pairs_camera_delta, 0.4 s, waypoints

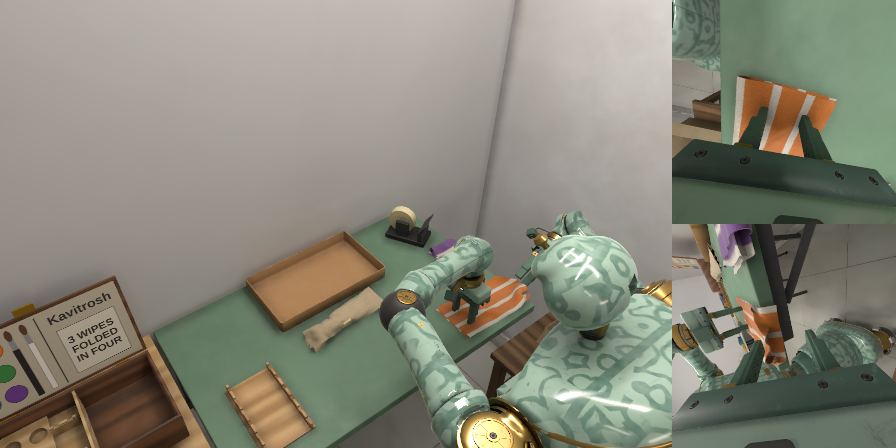R 521 154 1497, -70 71 -6, 42 48 77, 58. L 331 230 1389, 5 77 64, -58 -50 65, 44. Base. Camera 1087, -4 -77 -64

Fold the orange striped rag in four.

R: position x=-2 y=+1 z=-2 rotation rx=+0.2 ry=+0.2 rz=-0.1 grip=+17 | L: position x=+0 y=+1 z=+0 grip=+10 | base forward=+0 left=+0 turn_left=+0.0
